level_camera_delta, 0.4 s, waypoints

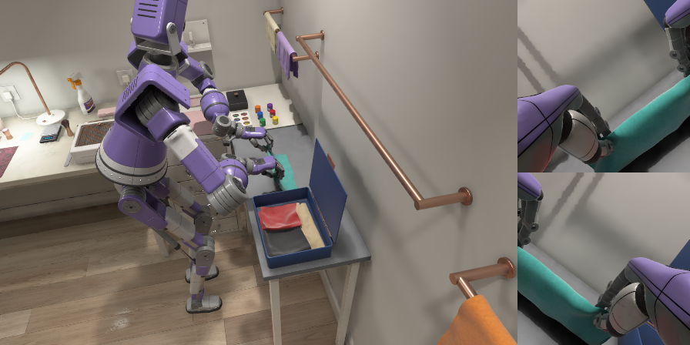R 9 959 1090, 45 88 15, 83 -47 28, 0, tips 15 38 124, 21 53 126, 4 53 126, -12 55 121. L -20 960 1258, 47 88 0, -88 47 -1, 0, tips 15 -40 124, 21 -54 125, 4 -51 125, -13 -47 122. Base. Camera 1757, -4 65 76, 100 6 0

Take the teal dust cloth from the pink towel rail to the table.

R477518496502500495501t501508497i499495499m501497499r500500500 L478517496500500495500t500494498i500505498m500502499r500500500 B500500500
